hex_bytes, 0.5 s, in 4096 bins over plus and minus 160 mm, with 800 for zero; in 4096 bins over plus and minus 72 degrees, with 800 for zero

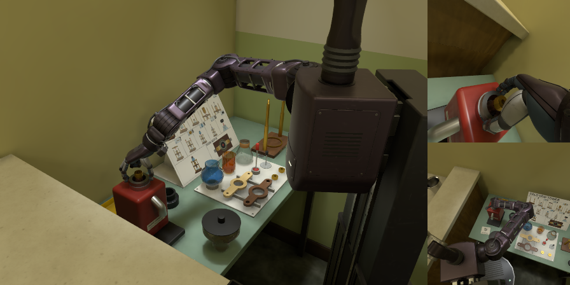R -230 631 881, 1 100 0, -100 1 -1, 61, tips 13 3 105, 20 76 105, 5 76 105, -8 34 55, -18 33 50. Base. Camera 860, 0 50 87, 100 0 0

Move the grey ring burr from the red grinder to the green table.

8008008008008008008568078FB7EC7F575D7F380076B7E78017FF7DF7FD7FF7E6800800800
